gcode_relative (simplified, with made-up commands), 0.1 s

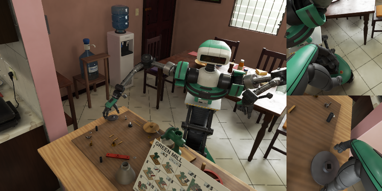R 360 -663 37, 4 11 -99, 82 -57 -3, 96, tips 15 -11 123, 24 106 124, 7 105 125, -10 40 66, -21 39 60. L 356 268 296, -3 29 -96, 98 20 3, 26, tips 15 -26 125, 24 -67 125, 6 -67 125, -10 -40 66, -21 -39 59. Base. Camera 1529 -36 1026, -81 -26 -52, -33 94 4

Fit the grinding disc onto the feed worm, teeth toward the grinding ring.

T1 G91 G1 X0.8 Y1.5 Z-3.5 A0.9 B-0.5 C-1.2 S96.0
T2 G91 G1 X0.0 Y0.0 Z0.0 A0.0 B0.0 C0.0 S26.4
